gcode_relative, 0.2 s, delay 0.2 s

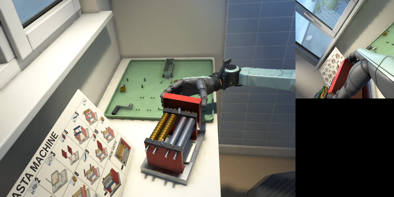R 368 440 155, -52 85 0, 85 52 0, 115, tips 18 -16 146, 27 131 146, 5 130 147, -16 130 144. Base. Camera -211 913 720, 70 -40 -59, -56 -82 -11

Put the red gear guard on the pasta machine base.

G91 G1 X0.4 Y0.2 Z-7.8 A-0.2 B0.2 C-0.4 S111.6
